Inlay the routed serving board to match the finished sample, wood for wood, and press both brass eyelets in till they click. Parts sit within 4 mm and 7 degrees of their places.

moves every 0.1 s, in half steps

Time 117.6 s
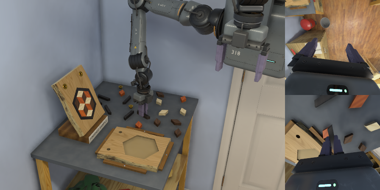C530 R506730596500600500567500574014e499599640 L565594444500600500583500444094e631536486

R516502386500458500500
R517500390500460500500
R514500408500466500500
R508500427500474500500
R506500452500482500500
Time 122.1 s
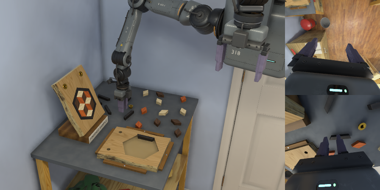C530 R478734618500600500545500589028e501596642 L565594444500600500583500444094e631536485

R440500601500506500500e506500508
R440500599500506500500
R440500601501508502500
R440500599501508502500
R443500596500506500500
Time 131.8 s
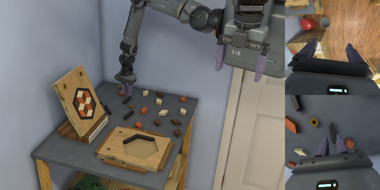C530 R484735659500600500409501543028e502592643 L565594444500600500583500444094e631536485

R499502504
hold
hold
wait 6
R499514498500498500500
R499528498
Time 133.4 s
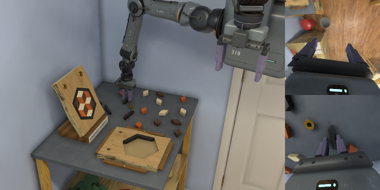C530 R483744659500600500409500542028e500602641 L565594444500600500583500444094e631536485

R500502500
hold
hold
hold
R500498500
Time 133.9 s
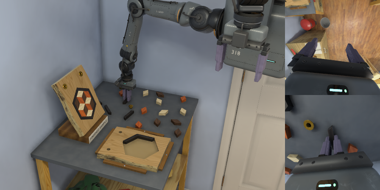C530 R483744659500600500409500542014e500602641 L565594444500600500583500444094e631536485

R501486498
R500470492500498500500
R499450468500494500500
R501440438500490500500
R501450409500486500500e521446514
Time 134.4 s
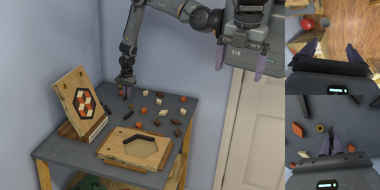C530 R483733649500600500407500537014e503591643 L565594444500600500583500444094e631536485

R502470390500482500500
R501486382500482500500
R501496380501482498500
R503500380501480498500
R503500380500480500500
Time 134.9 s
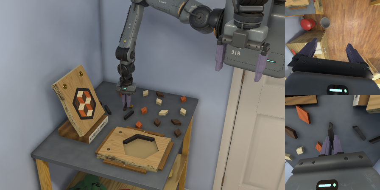C530 R484730617500600500402500519014e502591642 L565594444500600500583500444094e631536485

R501500380500482500500
R501502380500482500500
R503502380500482500500
R503500382500482500500
R501500380500480500500
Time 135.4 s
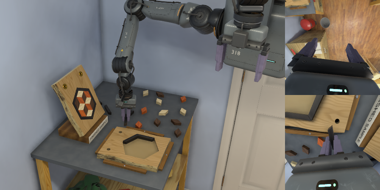C530 R485730583500600500400500502014e496604635 L565594444500600500583500444094e631536486

R501500380500480500500
R503500382500482500500
R501500386500482500500e478560431
R503500403500484500500e482550430
R502500421500488500500e487536442
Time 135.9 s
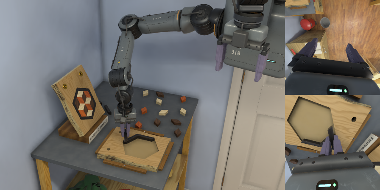C530 R485730554500600500401500485014e490621618 L565594444500600500583500444094e631536485

R502502449500492500500
R501500469
R499500487500498500500
R499500496
hold
hold
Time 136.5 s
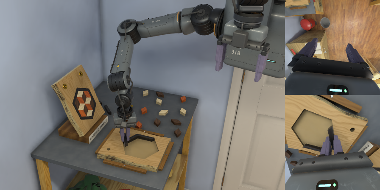C530 R485730547500600500402500482014e489625612 L565594444500600500583500444094e631536485

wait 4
R501506496
R503514490
R504520487
R503522488
R502522492
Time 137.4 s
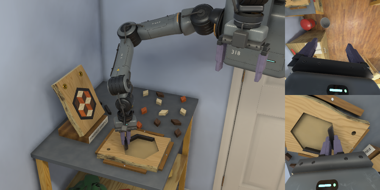C530 R486734545500600500402500482014e489628609 L565594444500600500583500444094e631536485

R499520496
R501514496
R500508500
R501506504
R500508506
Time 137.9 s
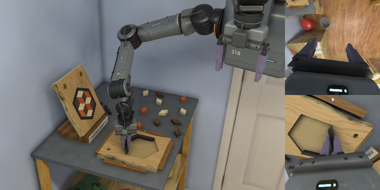C530 R486738545500600500402500482014e489630608 L565594444500600500583500444094e631536485

R501510504
R499510502
R500510500
R498510499500500500510
R498506499500502500506
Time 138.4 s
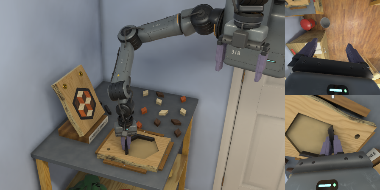C530 R486740545500600500402500482014e490631608 L565594444500600500583500444094e631536485

R498502499
hold
hold
hold
hold
hold
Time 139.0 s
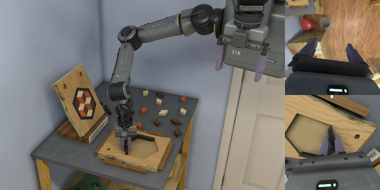C530 R486741545500600500402500483020e490631607 L565594444500600500583500444094e631536485

R498486506
R495472517500506500500
R486468550500520500500
R480472584500534500508
R479482608498544501500
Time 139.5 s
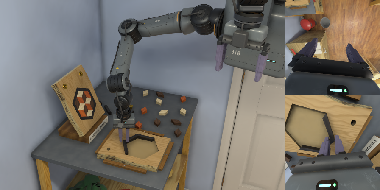C530 R483734556500600500400500497020e490624617 L565594444500600500583500444094e631536485

R481492617494548500500
R482498622494548500500
R480500621493548502500
R482500620493548502500
R482500622493548502500
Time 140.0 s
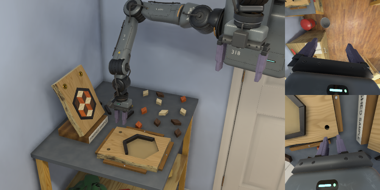C530 R478734589497600495409500542028e496605635 L565594444500600500583500444094e631536485

R480500621493550504500
R479500623495550505500
R472500619495548505500
R461500616495548505500e513482514
R444500609496550505500e509494511
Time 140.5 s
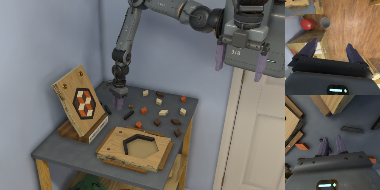C530 R470734622490599492438500579028e500594641 L565594444500600500583500444094e631536485

R428498598496548507500e503508505
R410500582498544506500
R401500569499540504500
R408500551499534502500
R426502541502528501500
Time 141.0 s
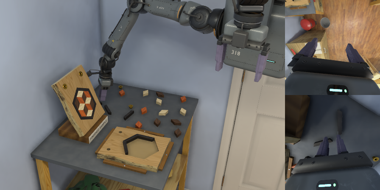C530 R447733643484599495474501597028e499600640 L565594444500600500583500444094e631536486

R449506525502520501500
R471506515499510502500
R488506507499504502500
hold
hold
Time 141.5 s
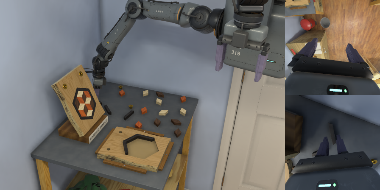C530 R439735647483598497484500599028e497605638 L565594444500600500583500444094e631536486

R500500500
hold
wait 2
R500514500
R499526502
R501534502500498500500
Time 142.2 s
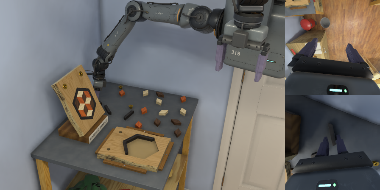C530 R439738648483598497484500599028e497608637 L565594444500600500583500444094e631536486

R499534502
R500528500
R500520500500500500472
hold
R500502500
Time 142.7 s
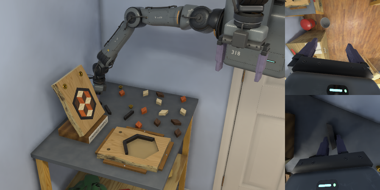C530 R439744648483598497483500599025e496615634 L565594444500600500583500444094e631536486

hold
hold
hold
R500498500
R501486498
R502468492
